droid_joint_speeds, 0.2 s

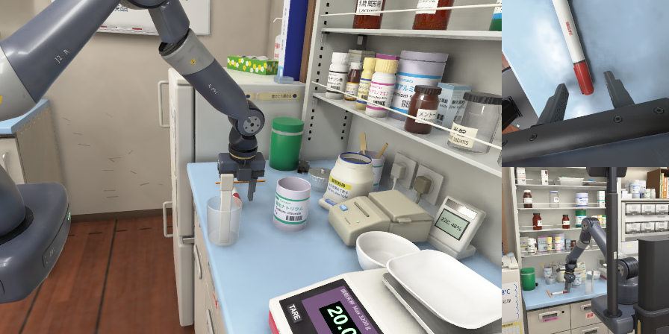R joints -17 57 77 14 44 -80, 552 190 25, 1 17 -98, 100 -4 0, 54. Torso joints 538. Camera 355 -556 425, 27 89 -38, 96 -26 6

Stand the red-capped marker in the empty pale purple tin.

[0.00, 0.07, -0.01, 0.01, -0.04, -0.05, 0.87, 0.000]
